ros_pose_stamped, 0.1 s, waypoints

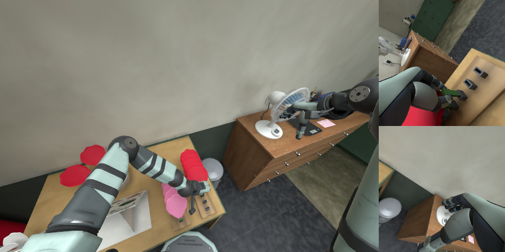R 454 -333 520, 0 0 -100, 100 0 0, 81, tips 13 -10 103, 18 89 104, 3 90 105, -11 90 102. L 367 -61 86, 9 5 -99, -38 93 1, 3, tips 13 -30 104, 13 -53 105, 6 -37 56, -8 -34 50. Base. Camera 136 2 825, 71 2 -71, 3 -100 0
right_pose: {position: {x: 0.4540, y: -0.3325, z: 0.5201}, orientation: {x: -0.707, y: -0.707, z: 0.001, w: 0.001}}
right_gripper: {position: 0.0806}
right_thumb: {thumb_x: 0.0125, thumb_y: -0.0103, thumb_z: 0.1033}
right_index: {index_x: 0.0178, index_y: 0.0890, index_z: 0.1043}
right_middle: {middle_x: 0.0033, middle_y: 0.0896, middle_z: 0.1053}
right_ring: {ring_x: -0.0106, ring_y: 0.0899, ring_z: 0.1022}
left_pose: {position: {x: 0.3667, y: -0.0606, z: 0.0863}, orientation: {x: -0.192, y: 0.980, z: 0.015, w: 0.048}}
left_gripper: {position: 0.0028}
left_thumb: {thumb_x: 0.0128, thumb_y: -0.0296, thumb_z: 0.1039}
left_index: {index_x: 0.0128, index_y: -0.0529, index_z: 0.1051}
left_middle: {middle_x: 0.0057, middle_y: -0.0371, middle_z: 0.0558}
left_ring: {ring_x: -0.0081, ring_y: -0.0338, ring_z: 0.0498}
base: {forward: 0.0000, left: 0.0000, turn_left: 0.000}

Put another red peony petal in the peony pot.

right_pose: {position: {x: 0.4541, y: -0.3329, z: 0.5203}, orientation: {x: -0.707, y: -0.707, z: 0.000, w: 0.000}}
left_pose: {position: {x: 0.3730, y: -0.0453, z: 0.1336}, orientation: {x: -0.195, y: 0.980, z: 0.013, w: 0.049}}
left_gripper: {position: 0.0000}
left_thumb: {thumb_x: 0.0140, thumb_y: -0.0432, thumb_z: 0.0992}
left_index: {index_x: 0.0148, index_y: -0.0394, index_z: 0.1003}
left_middle: {middle_x: 0.0057, middle_y: -0.0372, middle_z: 0.0530}
left_ring: {ring_x: -0.0081, ring_y: -0.0348, ring_z: 0.0480}
base: {forward: -0.0001, left: 0.0004, turn_left: 0.000}
